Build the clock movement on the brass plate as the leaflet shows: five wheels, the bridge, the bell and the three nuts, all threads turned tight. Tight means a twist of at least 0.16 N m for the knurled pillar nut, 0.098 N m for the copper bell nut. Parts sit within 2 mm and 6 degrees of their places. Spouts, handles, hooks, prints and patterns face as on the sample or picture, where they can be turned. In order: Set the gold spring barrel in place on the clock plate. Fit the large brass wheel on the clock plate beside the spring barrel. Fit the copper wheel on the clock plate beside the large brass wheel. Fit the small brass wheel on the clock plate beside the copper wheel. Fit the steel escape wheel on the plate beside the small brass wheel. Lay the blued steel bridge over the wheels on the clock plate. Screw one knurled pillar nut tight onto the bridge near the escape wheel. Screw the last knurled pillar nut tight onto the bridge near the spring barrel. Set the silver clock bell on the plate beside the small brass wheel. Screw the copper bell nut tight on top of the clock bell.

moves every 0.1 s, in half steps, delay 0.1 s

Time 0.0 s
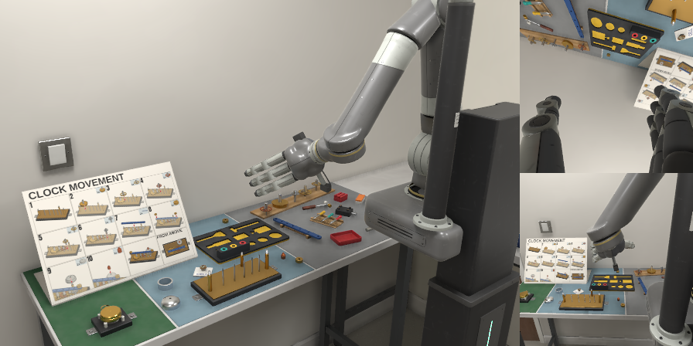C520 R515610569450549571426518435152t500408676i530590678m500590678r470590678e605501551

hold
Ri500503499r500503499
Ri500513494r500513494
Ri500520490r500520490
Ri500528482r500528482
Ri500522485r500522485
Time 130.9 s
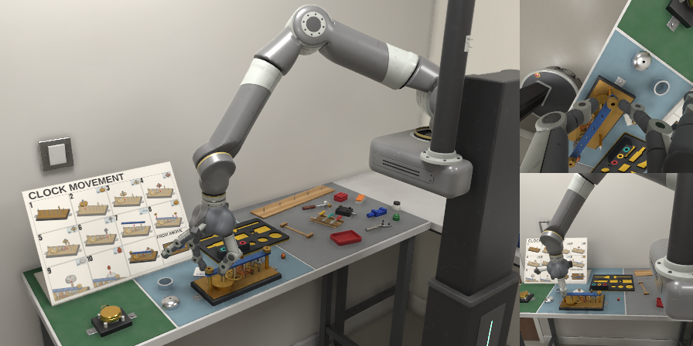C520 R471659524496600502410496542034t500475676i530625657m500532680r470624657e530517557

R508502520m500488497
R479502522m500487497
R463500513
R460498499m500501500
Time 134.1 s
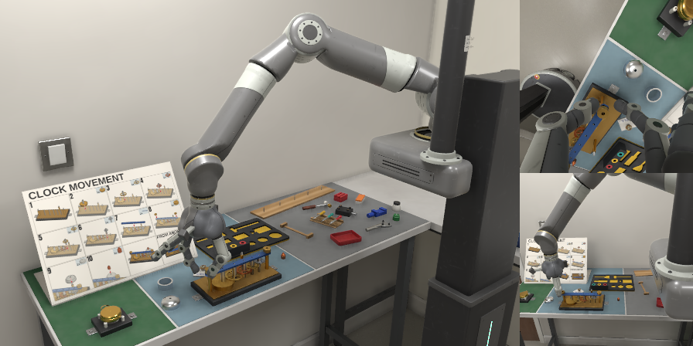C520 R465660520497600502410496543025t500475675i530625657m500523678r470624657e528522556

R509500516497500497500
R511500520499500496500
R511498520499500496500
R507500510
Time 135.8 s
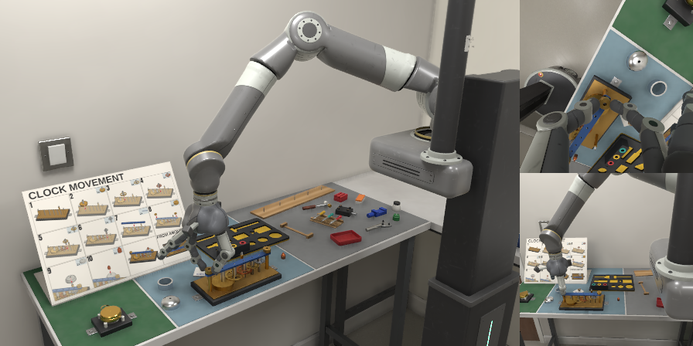C520 R467659524500600500409500542015t500478675i530622659m500516677r470622659e528521560

R501512501t500526489i500492506m500465481r500492506
R506526500499504499500t500517492i500492506m500470483r500492506
R504528502499524499500t500518492i500492506m500469482r500492505e493518498
R504528502501546499500i500492505m500468481r500492505e495514488
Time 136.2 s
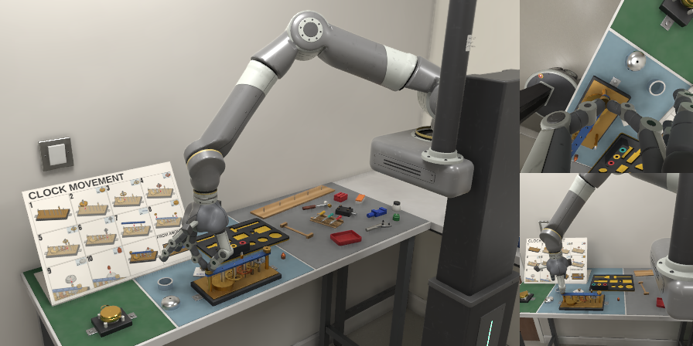C520 R467659524499600499411499546002t500486672i530613666m500511675r470612667e528521560

R506528500501564499500t500519491i500492505m500467481r500492505
R506528500501574499500t500520491i500492505m500466480r500492505
R504528499500580497500t500520490i500492504m500465479r500492505
R504528499500578497500r500492504
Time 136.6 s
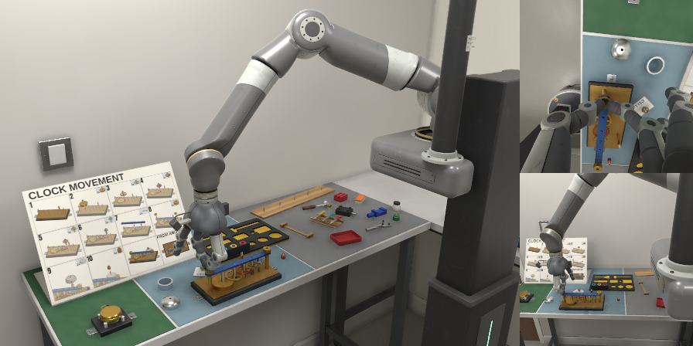C520 R467659525499600500442500582002t500486672i530604672m500511675r470603672e529520557

R503528497501570499500
R504528499501558499500i500495502
R504528499501536499500r500497501
R503528497501516499500
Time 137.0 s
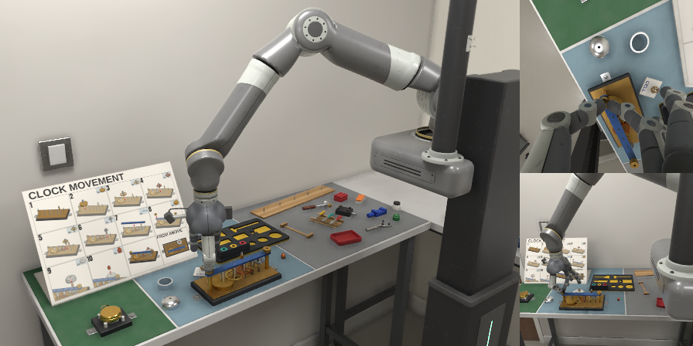C520 R467659525500600500484500599001t500486672i530597675m500511675r470596676e529518552

hold
hold
R503528497501526499500
R504528499501550499500
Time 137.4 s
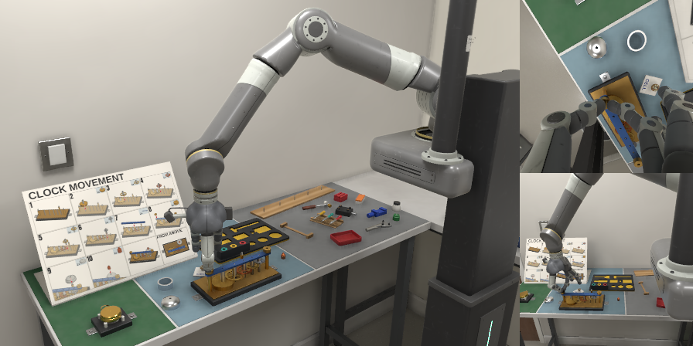C520 R467659525499600500489500599001t500486672i530595676m500511675r470594676e530518552

R506528497500566497500
R506528497500574497500e497512476
R507528496500572497500e498512474
R509528495500560497500e497514476
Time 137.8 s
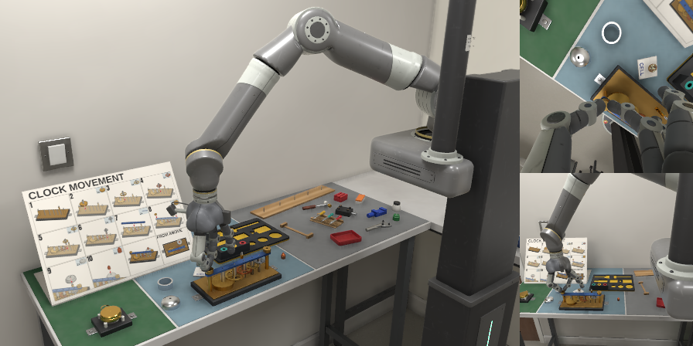C520 R467659526499600500536500593001t500486672i530595676m500511675r470594676e530517548

R509528492500536497500e496514484
hold
hold
R510514490t500519491m500465479
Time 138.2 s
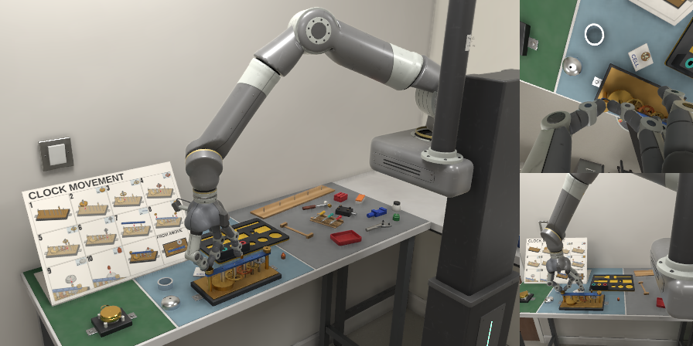C520 R467659526499600500554500584001t500487672i530595676m500511675r470594676e531517546

R510500490t500512495i500507497m500475487r500508496
R509482489t500498501i500517491m500496498r500517491
R509466489t500488503i500523487m500512502r500525484
R507458490t500486504i500519487m500515503
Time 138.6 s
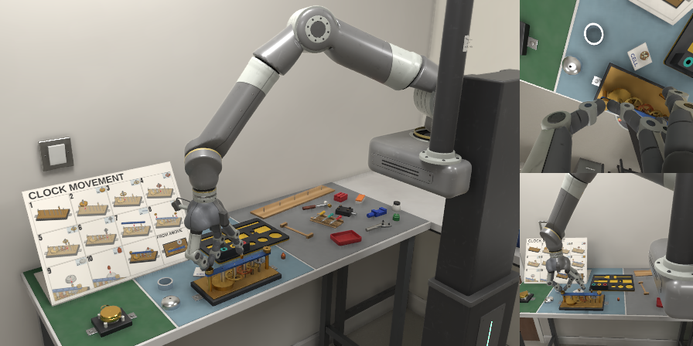C520 R467657525501600500554499584000t500487672i530605671m500508674r470605671e531516545

R503472500i500514489m500516504r500514490
R499488501t500493502i500509492r500507495
R499498501500500500500r500505496
R501500501t500499500i500503498
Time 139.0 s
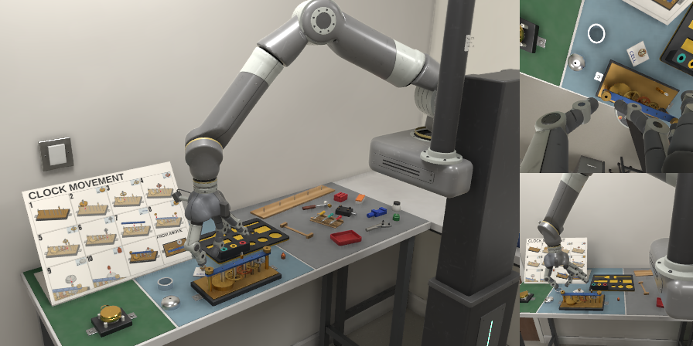C520 R468652525500600500555500584028t500473676i530623658m500524678r470623659e533511545

R503500500
R500500500
Rt500491504m500509503
Rt500469507m500531506
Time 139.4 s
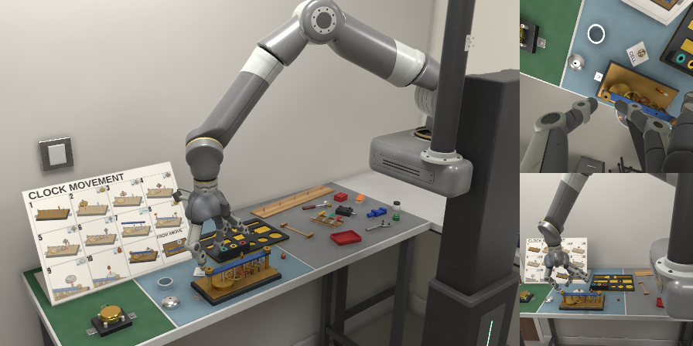C520 R468651525500600500555500584029t500473676i530625657m500525678r470624657e534511545

Rt500448504m500547503
Rt500444497m500555497
Rt500458494m500540494
Rt500477494
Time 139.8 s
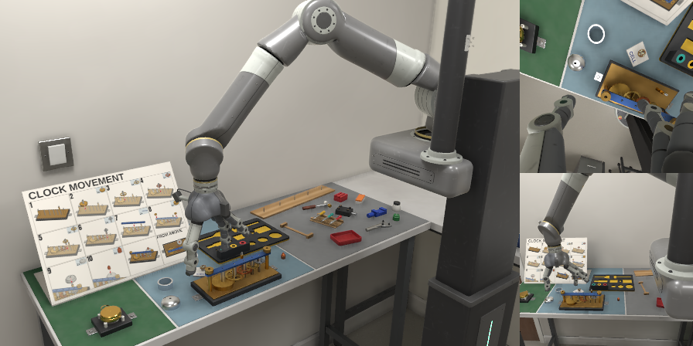C520 R468652525500600500555500584129t500424681i530625657m500576682r470624657e533511545

Rt500489496
hold
R500500500500498500500t500501499m500497500
R493502498500488500500t500510499m500488500
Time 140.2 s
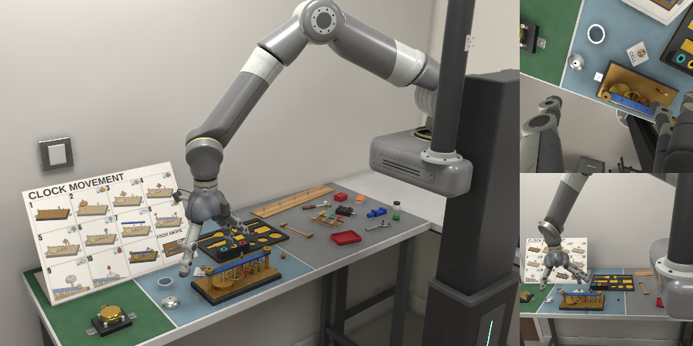C520 R468652525500600500555500584152t500409677i530625657m500590678r470624657e533511545

R487504495500476500500
R485504495500468500500t500510499m500490499
R485504495500466500500t500508499m500490499
R483504494500464500500t500508500m500489500
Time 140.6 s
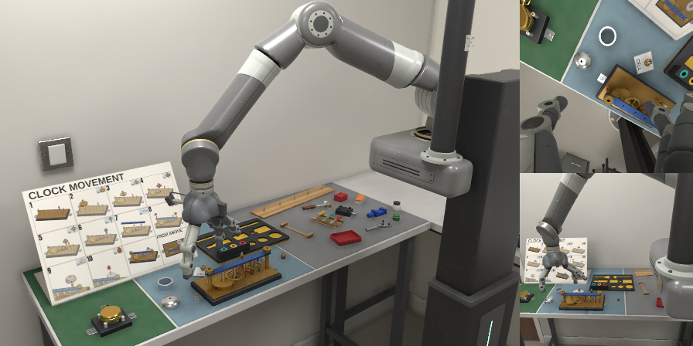C520 R465652524500600500538500593133t500420676i530625657m500576678r470625657e532514546

R483506494500464500500t500507500m500488500
R483506494500464500500t500507500m500488500
R482504495501464501500t500507500m500488500
R483504494501466501500t500507500m500488500
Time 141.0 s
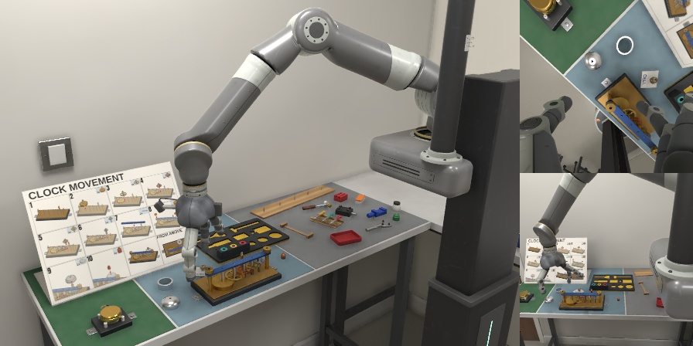C520 R462653522500600500514499599113t500427676i530625657m500564678r470625657e530518548

R483504491500466500500t500508499m500488500
R483504494500464500500t500509500m500488498
R482506495500464500500t500509500m500488493
R483504494500466500500t500510500m500488487e491522511
